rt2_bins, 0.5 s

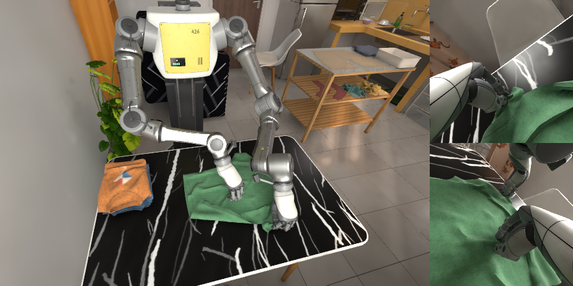R 650 101 747, 0 0 -100, 93 37 1, 12, tips 17 38 134, 25 66 135, 6 66 135, -11 62 131. L 815 216 751, 0 0 -100, -100 0 0, 0, tips 18 -48 133, 27 -57 137, 3 -50 133, -11 -50 131. Base. Camera 1094 -113 1461, -71 20 -67, 23 97 4

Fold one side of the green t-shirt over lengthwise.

0 128 128 128 128 128 128 220 128 128 128 128 128 128 128 128 128 128 128 128 135 135 137 130 129 128 255 128 128 128 128 128 128 128 128 128 128 128 128 128 128 128
